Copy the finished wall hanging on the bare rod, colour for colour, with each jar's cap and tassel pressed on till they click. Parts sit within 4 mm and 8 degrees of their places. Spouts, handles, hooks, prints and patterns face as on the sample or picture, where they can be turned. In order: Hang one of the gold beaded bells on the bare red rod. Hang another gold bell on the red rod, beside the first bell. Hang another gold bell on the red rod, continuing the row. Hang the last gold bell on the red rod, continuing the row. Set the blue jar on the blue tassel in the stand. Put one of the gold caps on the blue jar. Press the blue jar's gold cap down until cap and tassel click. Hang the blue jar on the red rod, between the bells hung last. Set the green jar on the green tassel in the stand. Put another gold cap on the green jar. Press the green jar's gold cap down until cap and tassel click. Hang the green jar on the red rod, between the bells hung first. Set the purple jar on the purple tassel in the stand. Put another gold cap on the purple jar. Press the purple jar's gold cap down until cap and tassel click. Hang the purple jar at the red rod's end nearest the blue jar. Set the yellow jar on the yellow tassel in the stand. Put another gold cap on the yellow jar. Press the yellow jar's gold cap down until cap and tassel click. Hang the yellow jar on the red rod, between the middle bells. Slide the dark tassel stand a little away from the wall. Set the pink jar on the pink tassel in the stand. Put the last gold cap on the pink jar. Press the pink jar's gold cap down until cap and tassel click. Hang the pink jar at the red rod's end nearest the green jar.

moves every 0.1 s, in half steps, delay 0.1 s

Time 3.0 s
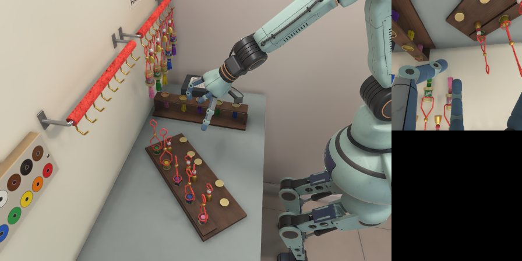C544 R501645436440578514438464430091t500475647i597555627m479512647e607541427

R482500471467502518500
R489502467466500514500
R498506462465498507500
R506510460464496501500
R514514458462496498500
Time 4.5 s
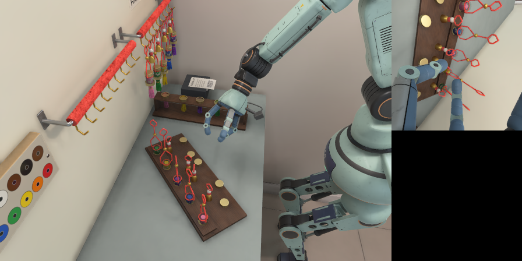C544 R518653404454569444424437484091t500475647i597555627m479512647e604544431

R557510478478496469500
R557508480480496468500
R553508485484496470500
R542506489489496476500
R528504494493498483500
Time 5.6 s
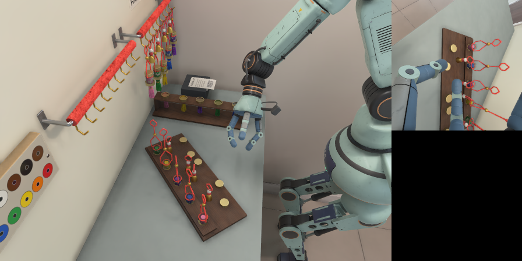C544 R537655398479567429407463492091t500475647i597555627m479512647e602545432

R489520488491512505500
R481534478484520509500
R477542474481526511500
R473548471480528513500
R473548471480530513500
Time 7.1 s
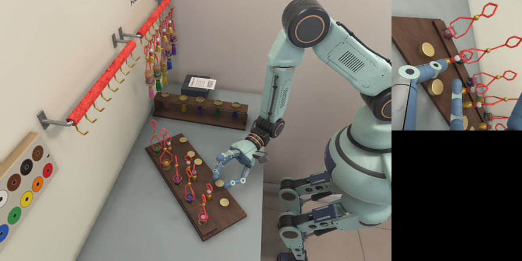C544 R522679383432531433428453551091t500475647i597555627m479512647e570572428

R490504490
R477510478500502500500
R468514470
R466512466
R471508472
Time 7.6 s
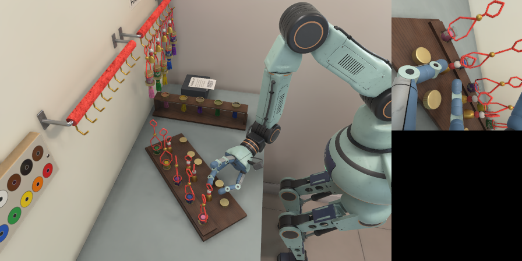C544 R517681378432531434428453552091t500475647i597555627m479512647e569575424

R480504479
R490502490
hold
hold
Rt500503501m502498500
R500500500
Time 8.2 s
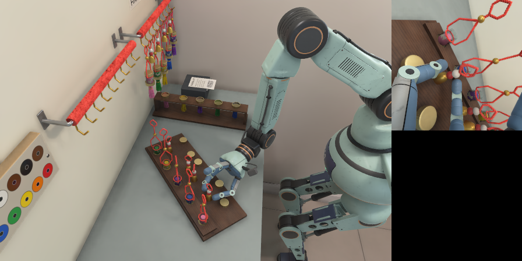C544 R513682374432531434428453552091t500475647i597555627m479512647e567576421

Rt500503501m502498500
Rt500505500m503499500
Rt500505499
Rt500506499m503499500
Rt500505499
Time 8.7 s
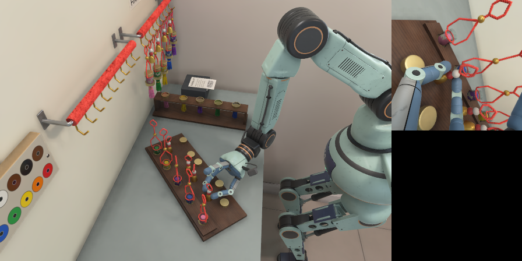C544 R513682374432531434428453552084t500482648i597555627m483510647e567576421

Rm502498500
Rm502498500
Rm502498500
Rm503499500
Rm503499500
Rm503499500
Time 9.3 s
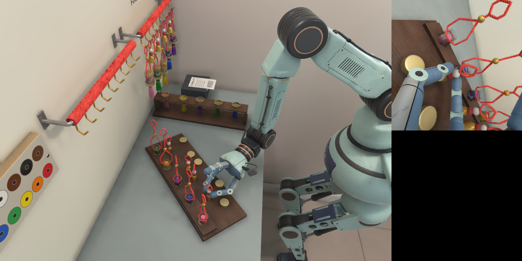C544 R513682374432531434428453552079t500486647i597555627m486508647e567576421

Rt500501500m503498500
R500498500m504497499
R500488500t500502499
R500472500t500503498m504496497
R501448502500504500500m503497498
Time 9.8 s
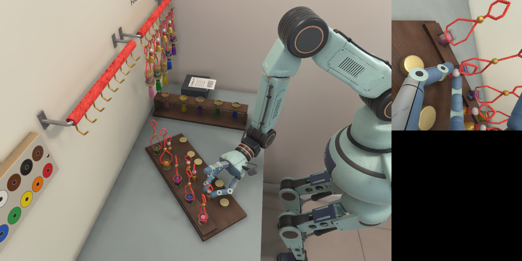C544 R513681374432531434428453552077t500486647i597555627m488507647e568575421

R501424506500510500500m502497498
R501412511500522500500
R500410513500532500500
R492408511500536500500
R480408509500536500500
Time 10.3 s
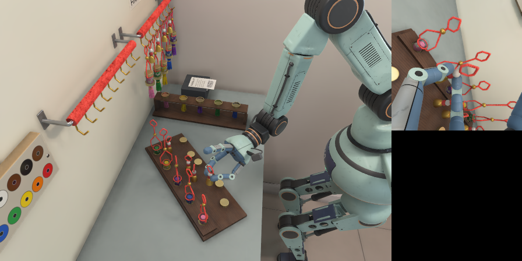C544 R513661377422532445437453562077t500487646i597555627m488507647e583557419

R464412506500536500500
R452414499500534500500
R439420492500532500500
R430428488500530500500
R421436484500526500500
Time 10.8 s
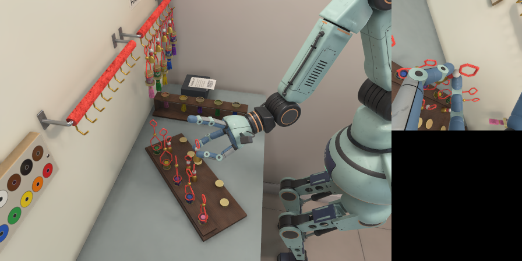C544 R501638378409532473460453579077t500487646i597555627m488507647e601545416

R414442481500524500500
R412448480500522500500
R413454479501520502500
R411454478501518502500
R409454479500520500500
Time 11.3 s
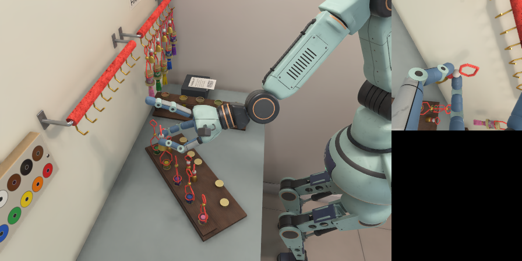C544 R478622373405532493478452585077t500487646i597555627m488507647e597548410

R414456481500518500500
R420458482501518502500
R439470488501514502500
R462484493501508502500
R481492499501504502500
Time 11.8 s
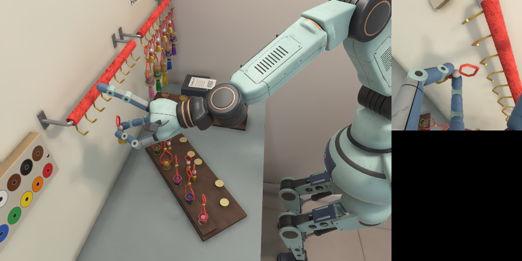C544 R456611368406532508492453588077t500487646i597555627m488507647e586558402

hold
hold
hold
hold
R496494493500506500500
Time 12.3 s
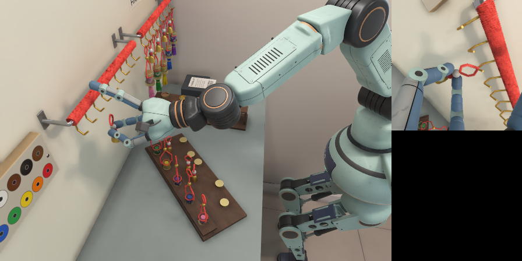C544 R454610368406532510493452588077t500487646i597555627m488507647e585559401

R494488485500510500500
R490488482502510499500
R484490488501510497500
R472496495499508498500
R460504501
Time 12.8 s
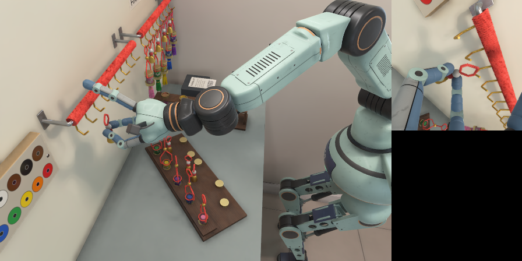C544 R452607365407532517500452588077t500487646i597555627m488507647e583563397

R463512507
R473518505
R488520502
R496522500
R498514501
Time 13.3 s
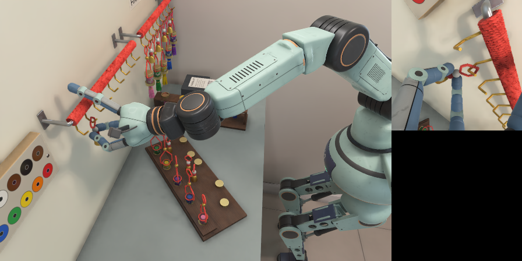C544 R444611366407533519501452588077t500487646i597555627m488507647e577571395

hold
hold
hold
Rt500497499m497501500
hold
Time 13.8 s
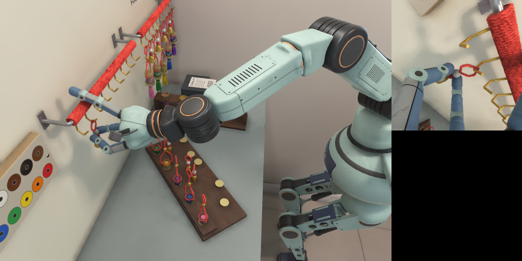C544 R444612366407533519501452588076t500487646i597555627m488507647e576571394

Rt500497499m497501500
Rt500497499m497502500
Rt500495501
Rt500493501m497501499
Rt500494502m497501500
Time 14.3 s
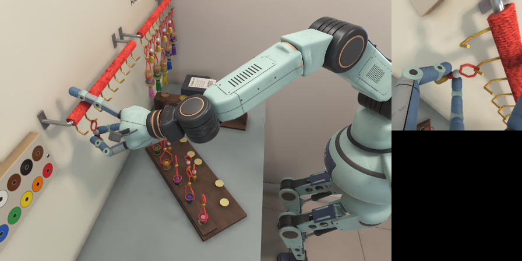C544 R444612366407533519501452588083t500482645i597555627m485509646e576571394

Rm496502500
Rm496502501
hold
Rm498501500
hold
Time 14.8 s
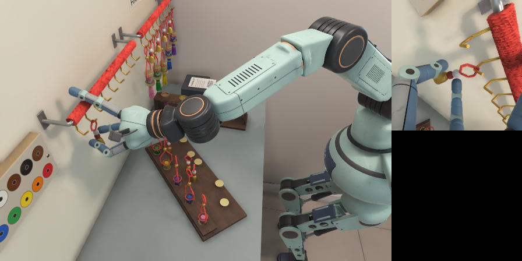C544 R444612366407533519501452588090t500476647i597555627m479512646e576571394

R502500499
R514498497
R531498494
R561500494
R584504495
R593516508
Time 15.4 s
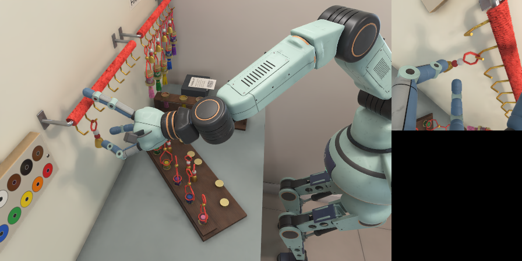C544 R453612365407532518501452588091t500476647i597555627m479512646e581565396

R596530521
R590540526
R587546530502502499500
R584554529
R581562531
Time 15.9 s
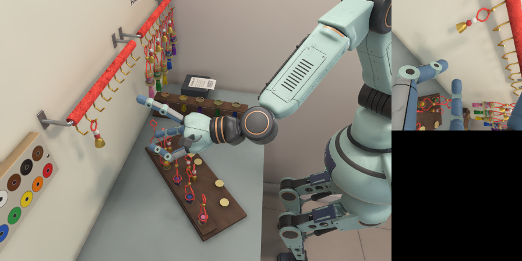C544 R478622371407532518501452588091t500476647i597555627m479512646e594552401

R574568531
R569574531
R562580530
R555584529
R547588527
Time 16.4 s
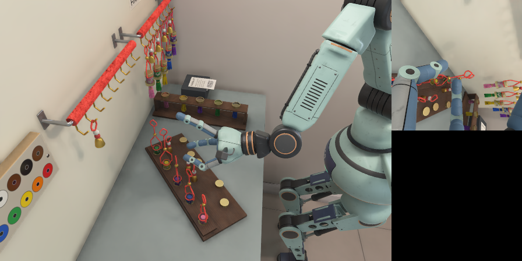C544 R498641379407532519501452588091t500476647i597555627m479512646e595551402

R542592527
R539596526500500500500
R537594526501500502500
R534592525
R530584522
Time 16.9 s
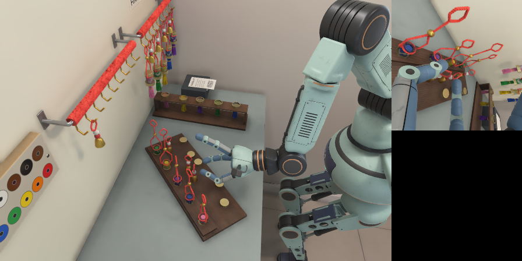C544 R509666387407531518501452587091t500476647i597555627m479512646e584562396

R523562517
R516540512
R507518505
hold
hold
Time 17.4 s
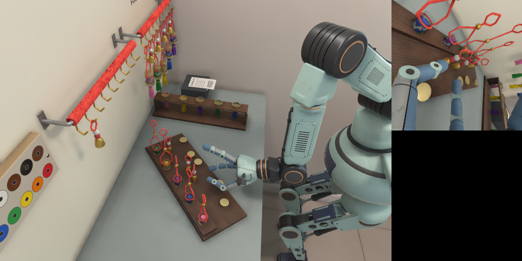C544 R514679390407531519501452587091t500476647i597555627m479512646e576573392

R484504504
R467512507
R457516510
R454514511
R459510509499500498500
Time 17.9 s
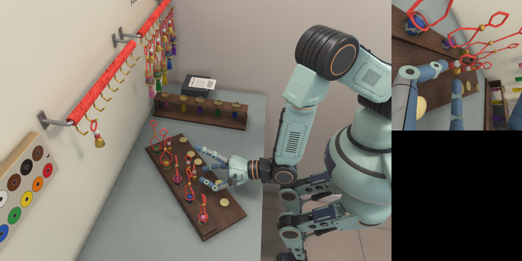C544 R506681392407531519501452587091t500476647i597555627m479512646e573575394

R469506506
hold
R496500502
hold
R500500500
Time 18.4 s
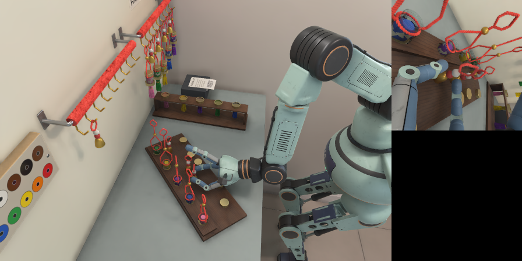C544 R501682393407532519501452588091t500476647i597555627m479512646e571577396

Rt500503501m503499500
hold
Rt500503501
Rt500504500m502498500
Rt500505499m502498500
Rt500506499m502498500
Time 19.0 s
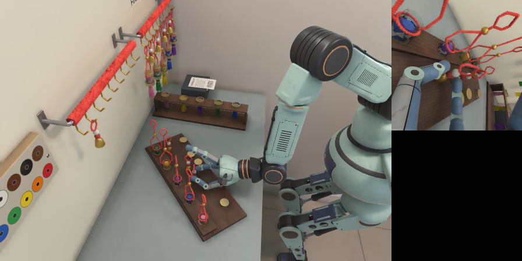C544 R501682393407532519501452588085t500480648i597555627m482510646e571577396

Rt500505499m503499500
Rm503499500
Rm503499500
Rm502498500
Rm502498500
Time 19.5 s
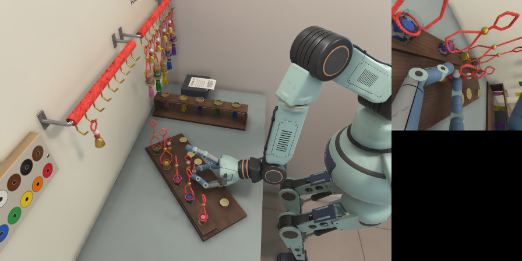C544 R501682393407532519501452588079t500486647i597555627m486509646e571577396

Rm502498500
Rm503499500
R500498500t500501500m503499500
R500488500m503498500
R500474500t500502500
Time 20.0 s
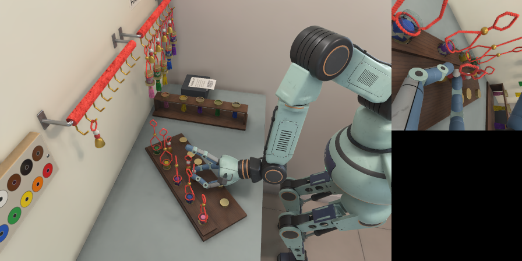C544 R501682393407532519501452588078t500486647i597555627m487508647e572577396

R502450499m503497498
R503430496t500503499m503496498
R500414491500502500500m502496498
R492404486
R478404485500502500500
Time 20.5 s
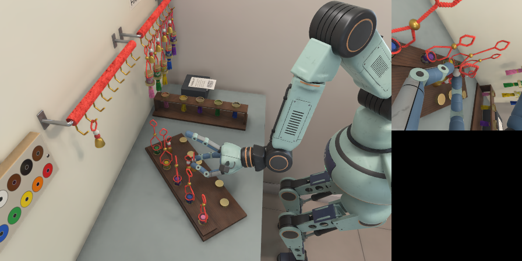C544 R501664391407532519501452588077t500486647i597555627m488507647e580565399

R465408485500504500500
R454414486500504500500
R448416487
R442418490501502502500
R438420491501504502500
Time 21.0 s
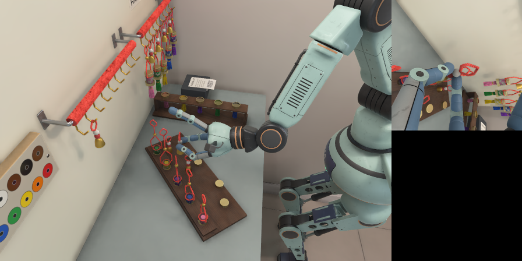C544 R489640387408532522504452587077t500486647i597555627m488507647e592553405

R435424490498504501500
R432426489
R433426491500502500500
R433428491500504500500
R435432490
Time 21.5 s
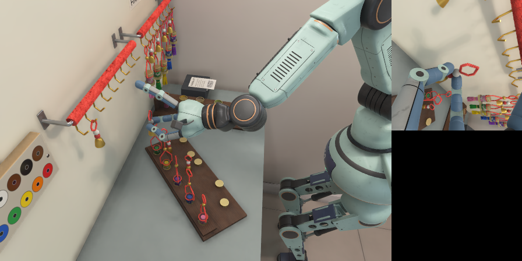C544 R471619385409532525507452587077t500486647i597555627m488507647e593552406

R441434491501502502500
R458452493
R473470496
R488488500
hold
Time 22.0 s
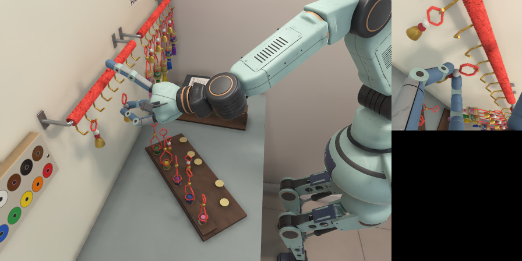C544 R459606383409532527509452587077t500486647i597555627m488507647e588555404

R500498500
hold
R498500501
R486502503
R473504505
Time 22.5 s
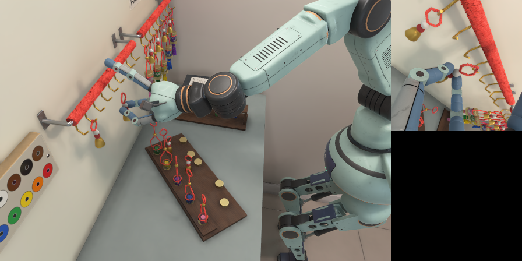C544 R458606383409531527509452587077t500486647i597555627m488507647e588555404

R461506508502502499500
R458510507
R464516506
R476518506
R490520503
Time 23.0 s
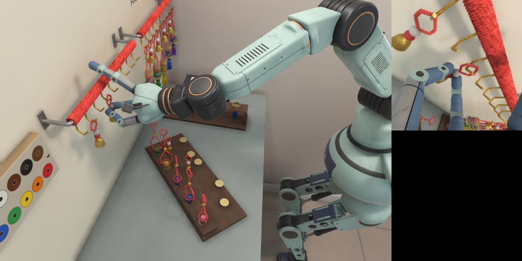C544 R449609385409532528509451587077t500486647i597555627m488507647e582562402

R497518499
R499512498
hold
hold
Rt500497499m497501500
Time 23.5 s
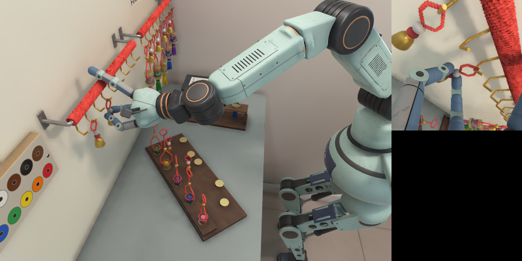C544 R448612385409532528509451587077t500486647i597555627m488507647e580564402

hold
Rt500497499m497501500
Rt500497499m498502500
Rt500496499m498502499
Rt500495500m498502499
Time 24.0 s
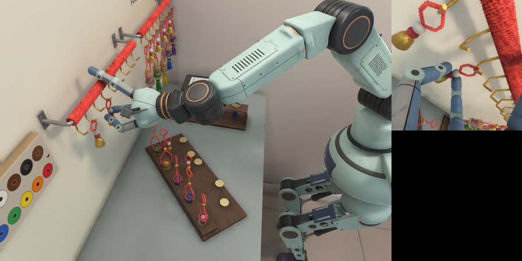C544 R448612385409532528509451587082t500482646i597555627m485509647e580564402

Rt500494501m497501499
Rt500495501m497502500
Rt500497501m496502500
hold
hold
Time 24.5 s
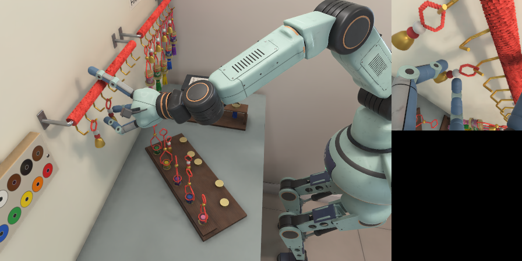C544 R448612385409532528509451587090t500475646i597555627m481511646e580564402

R514500497
R530500493m499501501
R552500490500496500500
R567508493500492500500
R571528509500484500500
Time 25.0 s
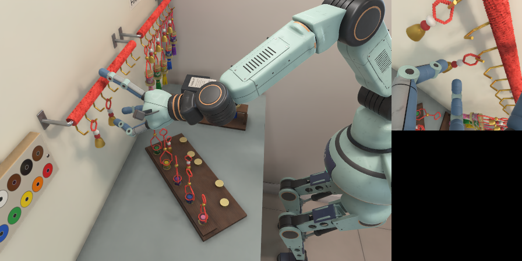C544 R456612384409531526507451587091t500475647i597555627m479512647e584560403

R564550526500476500500
R563566536499470498500
R563574541499466498500
R561574542500466500500
R559574541499464498500
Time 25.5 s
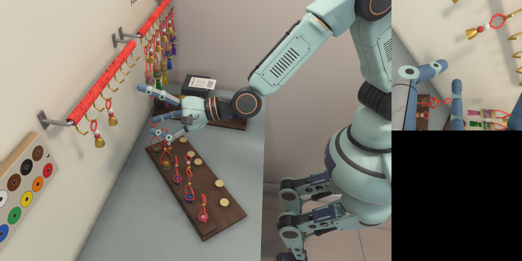C544 R475628391405531501485451586091t500475647i597555627m478513647e594550413

R556576540499462498500
R552576538499462498500
R550578537499462498500
R544576535500464500500
R541574534500464500500
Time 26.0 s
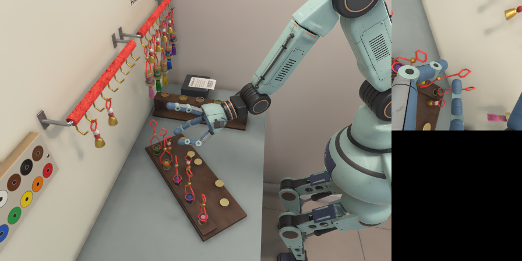C544 R490649401411532469456452576091t500475647i597555627m479513647e590552424

R539574534500462500500
R536576533500462500500
R532576533500462500500
R526572531500464500500
R524566528500468500500
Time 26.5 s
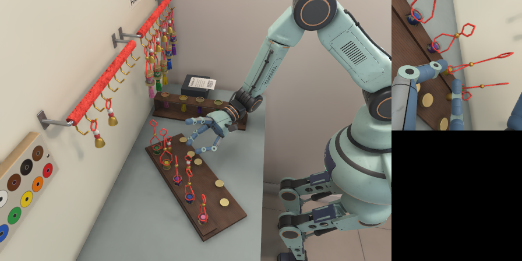C544 R501669409427532440433453557091t500475647i597555627m479513647e577566438

R518548520499476498500
R511530512499484498500
R505514504500492500500
R503504501
hold
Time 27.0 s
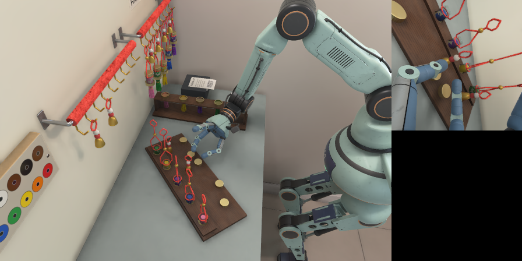C544 R504678413437531429424453546091t500475647i597555627m479513647e571577447

hold
R489506488
R477512474
R469514464
R468514463501500502500
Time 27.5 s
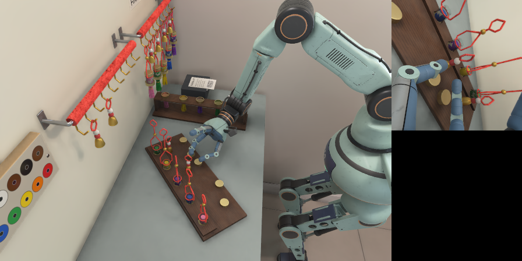C544 R501680409438531429424453546091t500475647i597555627m479513647e570578445

R474510469
R481506478500500500500
R492502489
hold
hold
